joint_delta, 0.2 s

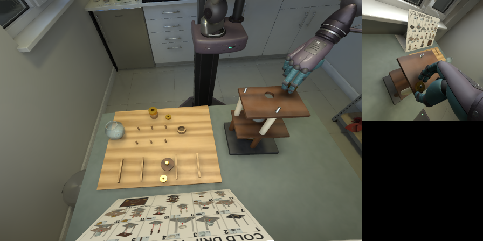R joints -38 33 -12 78 -32 71 99, 578 172 281, 0 1 -100, 51 -86 -1, 33, tips 15 23 124, 24 71 126, 6 71 125, -10 40 61, -21 39 56. Torso joints 763. Base. Camera 957 -191 662, -58 -2 -82, 5 100 -5

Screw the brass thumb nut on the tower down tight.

R563405558637450258249499t500500500i500500500m500500500r500500504l500500502 B500500500
